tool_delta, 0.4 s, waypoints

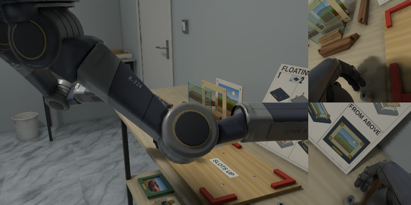R 431 413 592, 0 100 0, 87 0 50, 39, tips 15 20 124, 24 74 125, 6 74 125, -10 41 66, -21 39 60. L 9 435 967, 0 100 0, -68 0 -73, 30, tips 15 -24 124, 24 -69 126, 7 -69 125, -10 -40 66, -21 -39 60. Base. Camera 463, -1 28 96, 100 5 0

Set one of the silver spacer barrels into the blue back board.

R500500500500500500501t500500500i500500500m500500500r500500500l500500500 L501500509500500500486t500494500i500509500m500508500r500501500l501500500
